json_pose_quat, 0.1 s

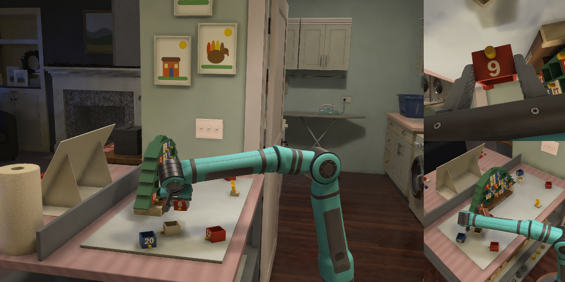R 660 200 103, 15 -69 -71, 98 21 0, 50. Base. Camera 71 1576 638, 31 -93 -19, -95 -32 2
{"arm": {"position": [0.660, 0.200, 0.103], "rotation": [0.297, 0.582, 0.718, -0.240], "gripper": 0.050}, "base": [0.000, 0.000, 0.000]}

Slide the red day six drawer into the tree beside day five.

{"arm": {"position": [0.661, 0.197, 0.104], "rotation": [0.298, 0.577, 0.722, -0.238], "gripper": 0.044}}
